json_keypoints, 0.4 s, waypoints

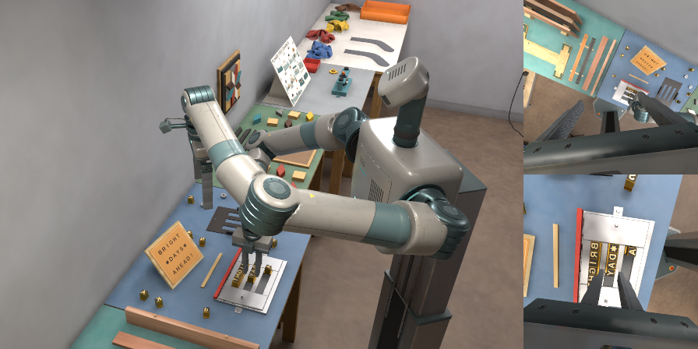R 393 -235 64, 0 0 -100, -83 56 0, 32. L 569 -103 544, 0 0 -100, 0 -100 0, 128. Base. Camera 729 989 1359, -23 -79 -57, -96 26 3
{"right": {"points": [393.2, -235.3, 183.9, 414.7, -249.4, 63.8, 371.4, -220.1, 64.0]}, "left": {"points": [569.5, -103.1, 663.9, 569.3, -176.8, 543.7, 569.2, -28.8, 544.1]}, "base": [0.0, 0.0, 0.000]}

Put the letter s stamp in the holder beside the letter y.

{"right": {"points": [362.0, -276.5, 195.9, 375.9, -299.0, 75.8, 348.0, -252.5, 76.1]}, "left": {"points": [569.2, -103.2, 664.0, 569.0, -177.0, 543.9, 569.0, -29.0, 544.1]}, "base": [0.1, -0.1, 0.000]}
